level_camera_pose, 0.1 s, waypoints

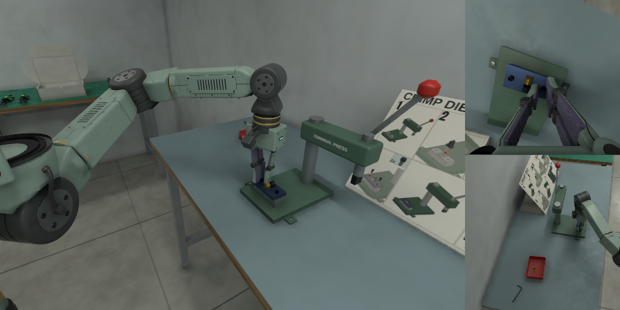R 78 350 542, 0 100 1, -77 0 64, 14. Base. Camera 416, 0 47 88, 100 1 0
R520587385500600501423500564014 B500500500

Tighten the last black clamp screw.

R520587385500600500408500540014
